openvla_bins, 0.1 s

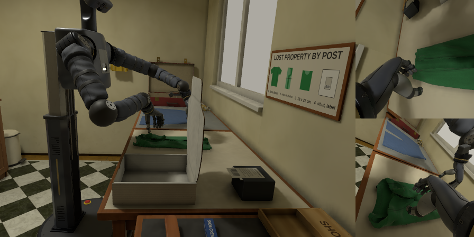R -138 52 1257, -1 92 40, 42 -36 84, 50, tips 15 15 124, 21 79 125, 4 79 125, -13 80 122, -28 82 110. L 86 25 1360, 2 92 39, -59 -30 75, 48, tips 15 -16 124, 21 -78 125, 4 -78 126, -12 -79 122, -28 -81 109. Base. Camera 442, 5 -97 -23

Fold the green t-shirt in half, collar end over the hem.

126 129 126 128 138 131 129 128 128 128 128 128 128 128 128 128 128 127 128 128 128 128 119 127 130 122 119 126 123 128 128 128 128 128 128 128 128 128 128 128 128 128 128 128 128 128 128
